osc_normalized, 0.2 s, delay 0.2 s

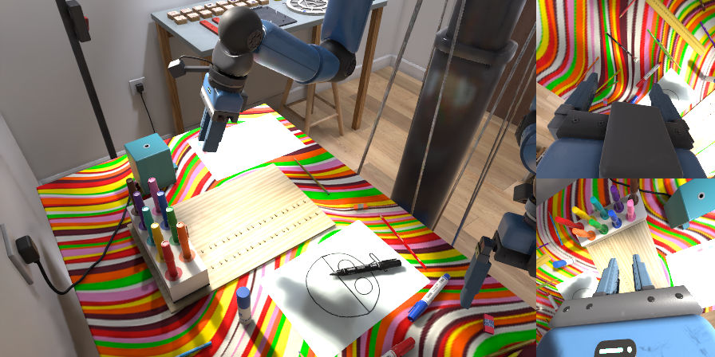R 505 -283 248, 30 -17 -94, -50 -87 0, 26. L 507 281 248, 34 9 -94, 26 -97 0, 94. Base. Camera 905 205 711, -57 -47 -67, -64 77 0

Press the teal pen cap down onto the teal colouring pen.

[0.198, -0.033, -0.061, 0.053, 0.095, 0.000, 0.99, 0.000, 0.000, 0.000, 0.000, 0.000, 0.000, -1.00, 0.000, 0.000, 0.000]
